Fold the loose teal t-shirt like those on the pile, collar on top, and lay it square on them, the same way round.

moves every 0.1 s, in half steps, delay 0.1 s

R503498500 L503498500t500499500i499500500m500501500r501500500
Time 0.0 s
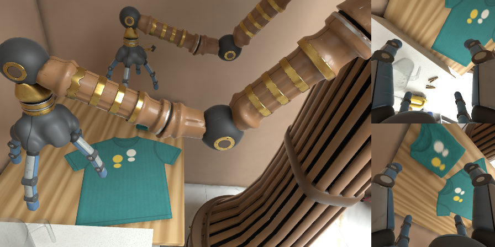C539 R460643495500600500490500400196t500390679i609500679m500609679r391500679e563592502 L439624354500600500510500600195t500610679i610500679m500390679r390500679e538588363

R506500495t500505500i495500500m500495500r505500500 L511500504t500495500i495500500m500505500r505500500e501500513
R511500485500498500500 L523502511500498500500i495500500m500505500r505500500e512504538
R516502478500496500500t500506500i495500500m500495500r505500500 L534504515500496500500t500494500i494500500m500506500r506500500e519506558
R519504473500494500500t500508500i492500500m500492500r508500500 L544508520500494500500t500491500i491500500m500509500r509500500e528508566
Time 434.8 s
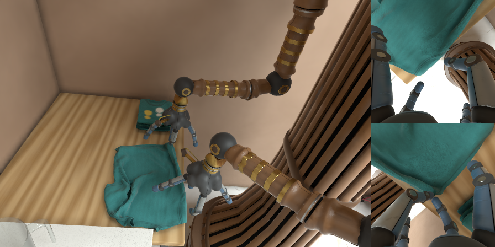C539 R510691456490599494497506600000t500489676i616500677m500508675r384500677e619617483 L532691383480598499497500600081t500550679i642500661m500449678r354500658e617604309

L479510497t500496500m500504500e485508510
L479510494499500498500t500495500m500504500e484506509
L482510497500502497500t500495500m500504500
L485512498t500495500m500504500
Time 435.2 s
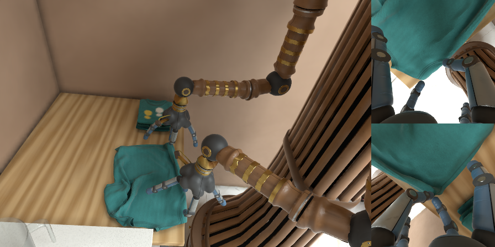C539 R510691456490599494497506600000t500489676i616500677m500508675r384500677e619617483 L527694382482598499497500600071t500544679i642500661m500454678r356500659e614606312

L489512499500500500500t500496500m500504500
L493512498t500497500m500504500
L494512500t500499500m500501500
L494512500t500496499i503500497m500505499r499500499
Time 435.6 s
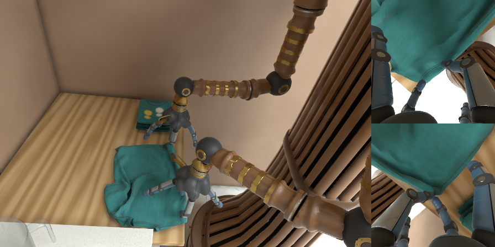C539 R510691456490599494497506600000t500489676i616500677m500508675r384500677e619617483 L525697381482598499497500600062t500540679i642500661m500458679r356500659e613607314

L497512500t500499500i504500496m500501500r498500498
L500512500t500497499i504500496m500504499r498500498
L501508502t500493498i501500499m500510497r501500501
L501504502t500502501i505500496m500500501r496500497
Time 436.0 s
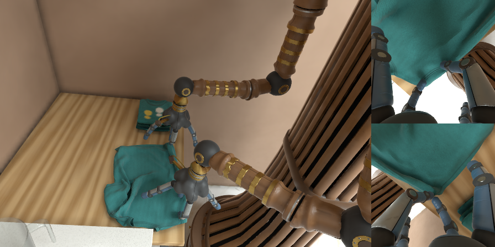C539 R510691456490599494497506600000t500489676i616500677m500508675r384500677e619617483 L524699381482598499497500600054t500536678i641500662m500463677r357500660e613607315

Lt500504501
Li505500496m500495502r497500497
Li504500496
Li502500498r498500498
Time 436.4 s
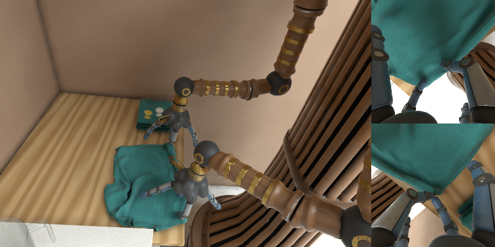C539 R510691456490599494497506600000t500489676i616500677m500508675r384500677e619617483 L524700381482598499497500600060t500540679i644500659m500461679r356500660e613608315

L500500500
hold
L501502502
hold
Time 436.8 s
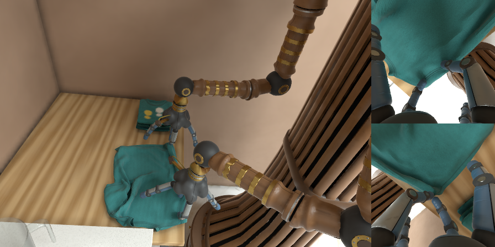C539 R510691456490599494497506600000t500489676i616500677m500508675r384500677e619617483 L524700381482598499497500600060t500540679i646500658m500460679r356500659e613608315

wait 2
L502500499
L502502499t500498500m500502500r498500498
Lt500498499m500504499r499500499
L501500502t500493497i495500504m500511496r501500501
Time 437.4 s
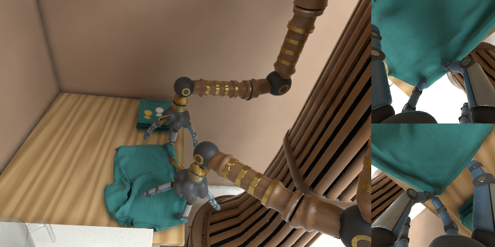C539 R510691456490599494497506600000t500489676i616500677m500508675r384500677e619617483 L524701381482598499497500600058t500539679i646500658m500461679r356500659e613608315

Lt500488495i492500506m500518493r505500504
L501502502t500488496i492500506m500517493r508500506
Li492500506r509500507
L501502502t500498500i492500506m500501500r508500506
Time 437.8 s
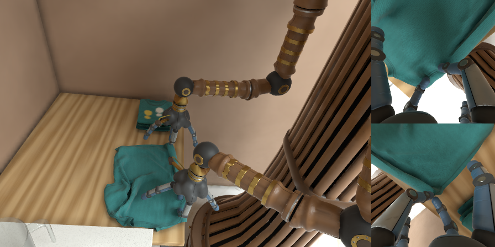C539 R510691456490599494497506600000t500489676i616500677m500508675r384500677e619617483 L524701381482598499497500600029t500527674i638500664m500479672r363500665e613608315

Lt500502502i492500505m500496503r508500505
L502502499t500504503i492500505m500493505r507500505
L502502499t500504503i492500505m500493504
L501502502m500495503r501500501
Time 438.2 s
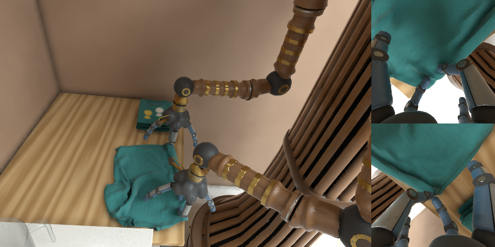C539 R510691456490599494497506600000t500489676i616500677m500508675r384500677e619617483 L524701381482598499497500600032t500527675i628500670m500475675r371500671e613608315

L501504502i501500500r493500495
Lt500504502i505500497m500497502r493500495
Li508500495m500496502r492500494
Lt500504503i519500486m500495503r487500489
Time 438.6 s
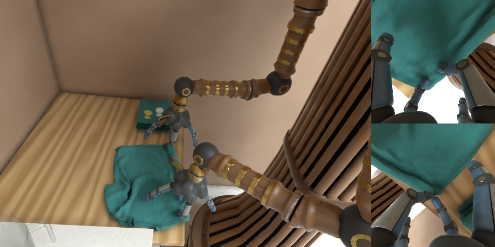C539 R510691456490599494497506600000t500489676i616500677m500508675r384500677e619617483 L524701381482598499497500600034t500527676i628500671m500473676r366500668e613608316

Lt500502502i515500489m500500501r490500492
L502502499t500498500i504500497m500506498r499500499
L502504499t500496499i492500506m500509497r508500506
Li492500506r508500506
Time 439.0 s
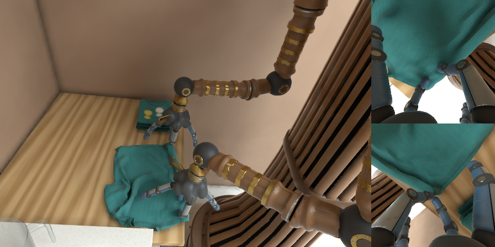C539 R510691456490599494497506600000t500489676i616500677m500508675r384500677e619617483 L524701381482598500498500600030t500526676i641500662m500476676r359500662e613608316

Lt500493497i492500506m500510495r508500506
Lt500494498i492500505m500509496r508500505
Lt500495498i492500505r508500505
Lt500497499i492500505m500504499r508500505
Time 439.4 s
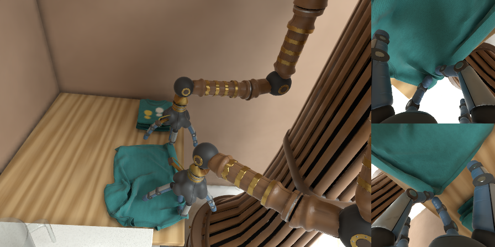C539 R510691456490599494497506600000t500489676i616500677m500508675r384500677e619617483 L523702381482598499497500600012t500519673i631500669m500487671r369500669e613608316

L503502500t500497499i492500505m500503499r508500505
Rt500502499m500497499 Lt500498500i491500505m500501500r509500505
Rt500497503i523500486m500506504r477500486 L501502502t500500502m500499502
Rt500500503i530500481m500503504r470500480 L501498502
